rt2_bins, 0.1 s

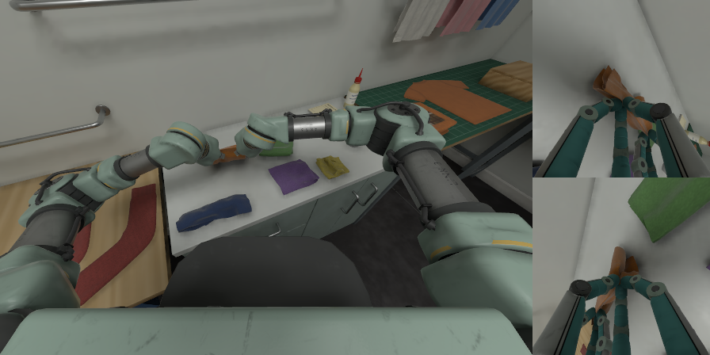R 583 82 512, 59 30 -75, -74 -19 -65, 0, tips 0 -12 147, 6 4 146, -4 2 147. L 557 181 511, 66 0 -76, 74 19 64, 0, tips 0 11 147, 5 -4 147, -5 -4 148. Base. Head 0 52. Camera 102 1 952, 62 0 -79, 0 -100 0

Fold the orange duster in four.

0 128 128 128 128 128 128 235 128 128 128 128 128 128 128 128 128 128 128 128 128 128 128 227 128 128 128 128 128 128 128 128 128 128 128 128 128 128
